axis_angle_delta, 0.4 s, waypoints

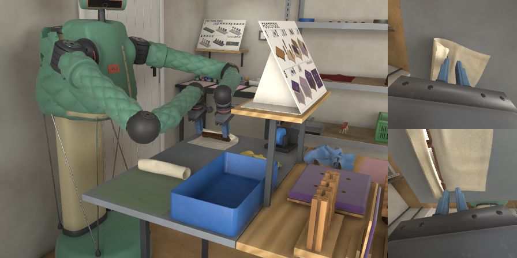R 510 169 853, 1 26 -97, -3 -97 -26, 16. L 653 167 854, 1 26 -97, -4 -97 -26, 16. Base. Camera 1310 -1423 1385, -44 85 -28, 88 47 2

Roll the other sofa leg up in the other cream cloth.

right position: 0.0 -2.1 0.1; rotation: -0.48 0.88 -0.05 0.2
left position: 0.0 -2.1 0.1; rotation: -0.65 -0.71 -0.27 0.1
base: 0.0 0.0 0.0
